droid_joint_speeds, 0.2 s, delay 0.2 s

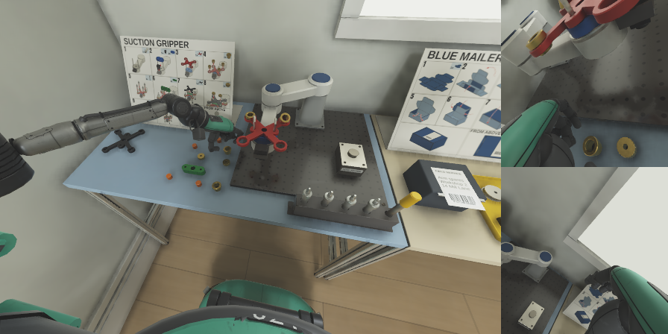R joints 117 45 -53 94 78 -114 42, 478 -213 498, 0 -1 -100, 100 0 0, 96, tips 15 -12 123, 21 106 124, 4 106 125, -13 107 122, -28 104 102. L joints 73 56 -81 92 89 -43 -21, 555 193 15, 1 0 -100, -64 77 -1, 32, tips 15 -14 108, 16 -80 109, 6 -44 74, -10 -40 66, -22 -39 60. Torso joints 231. Base. Head 11 45. Camera 139 16 481, 59 14 -80, 19 -98 -3

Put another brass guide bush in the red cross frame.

[0.00, 0.00, 0.00, 0.00, 0.00, 0.00, 0.00, 0.00, 0.000, 0.000, 0.000, 0.000, 0.000, 0.000, 0.000, 0.000, 0.000, 0.000, 0.000, 0.000, 0.000, 0.000, 0.000, -0.08, -0.05, -0.01, -0.08, -0.01, 0.08, -0.06, 0.74, 0.006, -0.025, -0.006, 0.006, 0.024, -0.006, 0.000, 0.000, 0.000, 0.000, 0.000, 0.000, 0.000, 0.000, 0.000, 0.000, 0.000, 0.000, 0.00, 0.00, 0.00]
